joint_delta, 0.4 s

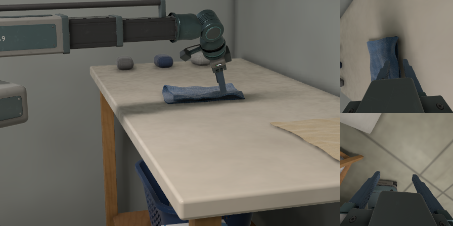R joints 0 148 194 0 -90 0, 794 -169 885, 0 0 -100, 0 -100 0, 80. L joints 66 111 125 -32 -66 -8, 238 888 939, -29 56 -78, 69 -44 -57, 32. Torso joints 635. Camera 1285 -375 1264, -69 69 -24, 71 70 -2

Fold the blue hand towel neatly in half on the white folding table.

L523454454520509482500
